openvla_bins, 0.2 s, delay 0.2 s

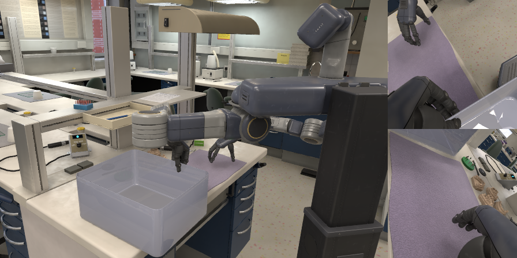R 141 153 1445, -8 93 37, -98 0 -21, 96, tips 15 -10 124, 21 104 125, 4 104 125, -12 105 122, -28 103 103. L -54 155 1133, -6 100 -3, -54 -6 -84, 0, tips 15 -41 123, 20 -54 125, 3 -55 124, -12 -54 121, -28 -53 109. Camera 650, 3 -95 -31

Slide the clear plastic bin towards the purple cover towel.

121 133 113 132 101 121 255 128 128 128 128 128 128 128 128 128 128 128 128 128 128 128 128 128 128 128 128 128 0 128 128 128 128 128 128 128 128 128 128 128 128 128 128 128
